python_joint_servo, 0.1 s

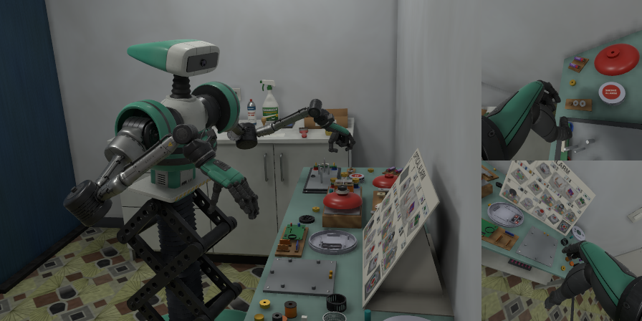R joints 4 63 26 128 66 -88 18, 430 -361 193, 0 -1 -100, 100 9 0, 96, tips 15 -12 123, 21 106 124, 4 106 125, -13 107 122, -28 104 102. L joints -6 51 32 111 34 -86 39, 423 554 92, 0 -1 -100, -71 -70 0, 20, tips 17 -23 106, 17 -71 108, 6 -44 74, -10 -40 66, -21 -39 59. Torso joints 238. Base. Camera 1020 -1348 648, -47 84 -28, 88 47 -7
right.servo_j([0.072, 1.098, 0.456, 2.231, 1.151, -1.537, 0.322])
right.gripper.move(0.096)
right.move_thumb(0.015, -0.012, 0.123)
right.move_index(0.021, 0.106, 0.124)
right.move_middle(0.004, 0.106, 0.125)
right.move_ring(-0.013, 0.107, 0.122)
right.move_little(-0.028, 0.104, 0.102)
left.servo_j([-0.101, 0.898, 0.560, 1.941, 0.585, -1.498, 0.676])
left.gripper.move(0.020)
left.move_thumb(0.017, -0.023, 0.106)
left.move_index(0.017, -0.071, 0.108)
left.move_middle(0.006, -0.044, 0.074)
left.move_ring(-0.010, -0.040, 0.066)
left.move_little(-0.021, -0.039, 0.059)
torso.move(0.238)
base.move(0.000, 0.000, 0.000)

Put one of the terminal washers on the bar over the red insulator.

right.servo_j([0.069, 1.096, 0.455, 2.231, 1.149, -1.536, 0.321])
left.servo_j([-0.018, 0.942, 0.422, 1.895, 0.513, -1.526, 0.848])
left.gripper.move(0.017)
left.move_thumb(0.017, -0.024, 0.106)
left.move_index(0.018, -0.069, 0.108)
left.move_middle(0.006, -0.044, 0.075)
torso.move(0.239)
